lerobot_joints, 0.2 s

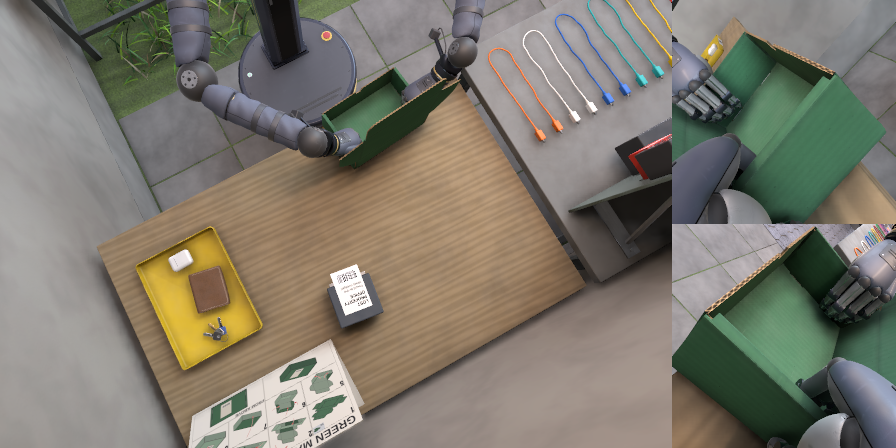R joints 64 28 -71 68 94 -66 -70, 597 -99 24, 15 -5 -99, -12 99 -7, 4, tips 15 40 122, 20 59 124, 4 59 123, -12 59 120, -28 61 109. L joints 67 40 -84 76 111 -54 -75, 570 143 16, 15 -6 -99, 7 100 -5, 4, tips 15 -33 125, 19 -52 123, 4 -52 122, -12 -49 121, -27 -53 109. Torso joints 675. Base. Camera 928 -303 1174, -14 7 -99, 48 88 0
{"right_j1.pos": 63.8, "right_j2.pos": 27.7, "right_j3.pos": -71.0, "right_j4.pos": 67.7, "right_j5.pos": 94.0, "right_j6.pos": -65.7, "right_j7.pos": -69.7, "right_grip.pos": 4, "right_thumb_x.pos": 14.6, "right_thumb_y.pos": 40.0, "right_thumb_z.pos": 121.6, "right_index_x.pos": 20.1, "right_index_y.pos": 58.9, "right_index_z.pos": 123.8, "right_middle_x.pos": 3.9, "right_middle_y.pos": 59.2, "right_middle_z.pos": 122.7, "right_ring_x.pos": -11.9, "right_ring_y.pos": 59.0, "right_ring_z.pos": 120.2, "right_little_x.pos": -28.0, "right_little_y.pos": 61.4, "right_little_z.pos": 109.2, "left_j1.pos": 67.3, "left_j2.pos": 40.0, "left_j3.pos": -83.8, "left_j4.pos": 76.1, "left_j5.pos": 111.1, "left_j6.pos": -53.6, "left_j7.pos": -75.4, "left_grip.pos": 4, "left_thumb_x.pos": 15.1, "left_thumb_y.pos": -33.3, "left_thumb_z.pos": 124.9, "left_index_x.pos": 19.0, "left_index_y.pos": -52.4, "left_index_z.pos": 123.4, "left_middle_x.pos": 4.4, "left_middle_y.pos": -52.1, "left_middle_z.pos": 122.1, "left_ring_x.pos": -11.8, "left_ring_y.pos": -49.2, "left_ring_z.pos": 120.6, "left_little_x.pos": -27.4, "left_little_y.pos": -53.0, "left_little_z.pos": 109.1, "t1.pos": 674.8, "forward.pos": 0.0, "left.pos": 0.0, "turn_left.pos": 0.0}

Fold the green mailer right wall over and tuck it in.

{"right_j1.pos": 61.1, "right_j2.pos": 27.8, "right_j3.pos": -67.8, "right_j4.pos": 64.1, "right_j5.pos": 98.7, "right_j6.pos": -65.6, "right_j7.pos": -76.1, "right_grip.pos": 0, "right_thumb_x.pos": 18.3, "right_thumb_y.pos": 59.7, "right_thumb_z.pos": 113.1, "right_index_x.pos": 19.9, "right_index_y.pos": 48.5, "right_index_z.pos": 120.3, "right_middle_x.pos": 4.0, "right_middle_y.pos": 56.4, "right_middle_z.pos": 121.7, "right_ring_x.pos": -11.8, "right_ring_y.pos": 57.7, "right_ring_z.pos": 119.8, "right_little_x.pos": -27.9, "right_little_y.pos": 61.4, "right_little_z.pos": 109.2, "left_j1.pos": 66.1, "left_j2.pos": 38.4, "left_j3.pos": -84.2, "left_j4.pos": 73.7, "left_j5.pos": 111.0, "left_j6.pos": -53.3, "left_j7.pos": -77.0, "left_grip.pos": 0, "left_thumb_x.pos": 19.3, "left_thumb_y.pos": -68.6, "left_thumb_z.pos": 109.0, "left_index_x.pos": 19.5, "left_index_y.pos": -40.3, "left_index_z.pos": 118.5, "left_middle_x.pos": 4.4, "left_middle_y.pos": -50.8, "left_middle_z.pos": 121.4, "left_ring_x.pos": -11.4, "left_ring_y.pos": -48.0, "left_ring_z.pos": 119.6, "left_little_x.pos": -27.5, "left_little_y.pos": -52.9, "left_little_z.pos": 109.1, "t1.pos": 673.2, "forward.pos": 0.1, "left.pos": 0.0, "turn_left.pos": 0.0}
